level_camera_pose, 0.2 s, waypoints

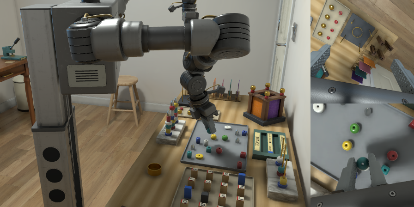R 203 516 1074, 36 91 17, 43 0 -90, 23. L 155 258 1539, 0 100 0, -6 0 100, 110. Camera 592, 0 36 93, 100 0 0
R551629519536591517543500410023 L539565635500600500494500600110

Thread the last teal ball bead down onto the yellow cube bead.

R571619489541591506515500401019 L539564635
